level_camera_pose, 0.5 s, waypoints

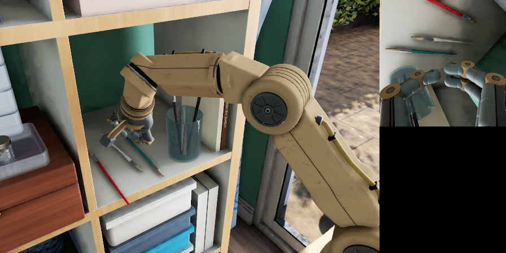R -119 400 598, -23 83 50, -83 -44 35, 3, tips 0 -9 108, 10 8 109, -10 8 109. Camera 514, 1 53 85, 100 -3 0
R470600400477583550417456535003t500500500i500500500m500500500

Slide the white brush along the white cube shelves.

R462625418476582552404473498003
